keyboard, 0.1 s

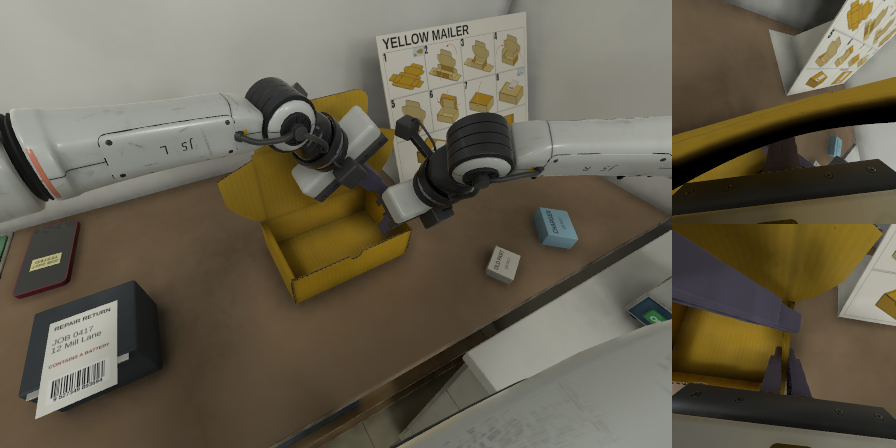R 99 412 382, -21 89 40, 88 0 47, 9. L 78 343 413, 53 73 43, 71 -66 24, 0. Base. Camera 439, 0 73 68, 100 0 0

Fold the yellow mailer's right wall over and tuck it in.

R> x1 L> f3
